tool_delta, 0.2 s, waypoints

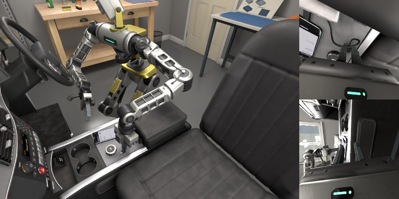R -320 660 625, 29 33 -90, -42 89 19, 30. L -100 674 443, -9 99 -8, 69 0 -72, 15. Base. Camera 751, 1 65 76, 100 -2 0

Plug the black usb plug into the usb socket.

R500500500500500500500 L503500486500500497485 B500500500
